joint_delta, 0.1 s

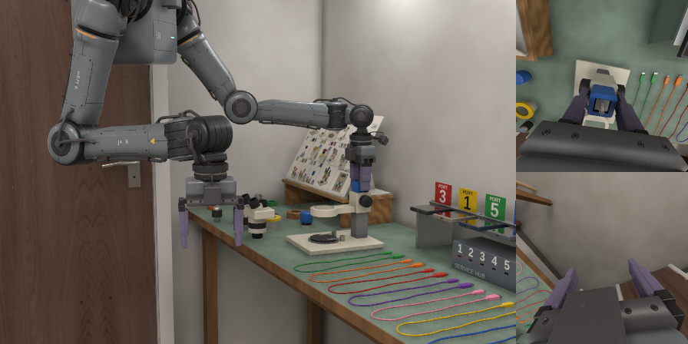R joints -21 -3 20 122 21 -101 35, 269 -380 194, 0 0 -100, -96 -27 0, 94. L joints 29 6 11 61 -17 -91 -149, 585 344 177, 0 0 -100, 45 -89 0, 50. Torso joints 650. Base. Camera 505 -1591 528, -12 98 -16, 99 12 0

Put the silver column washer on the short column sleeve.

L499498504513497489501500 B500500500
